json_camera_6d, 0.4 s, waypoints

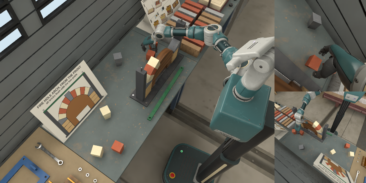R 93 -293 1642, 23 47 85, -90 -23 37, 70, tips 15 4 125, 24 89 126, 6 90 125, -10 40 66, -21 39 60. Base. Camera 1369, 1 -51 -86
{"arm": {"position": [0.093, -0.293, 1.642], "rotation": [-0.367, 0.854, -0.369, -0.901, -0.227, 0.369], "gripper": 0.070, "thumb": [0.015, 0.004, 0.125], "index": [0.024, 0.089, 0.126], "middle": [0.006, 0.090, 0.125], "ring": [-0.010, 0.040, 0.066], "little": [-0.021, 0.039, 0.060]}, "base": [0.000, 0.000, 0.000]}

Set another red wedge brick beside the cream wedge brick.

{"arm": {"position": [0.098, -0.269, 1.691], "rotation": [-0.365, 0.855, -0.367, -0.899, -0.223, 0.376], "gripper": 0.070, "thumb": [0.015, 0.004, 0.125], "index": [0.024, 0.090, 0.126], "middle": [0.006, 0.090, 0.125], "ring": [-0.010, 0.041, 0.066], "little": [-0.021, 0.039, 0.060]}, "base": [0.000, 0.000, 0.000]}
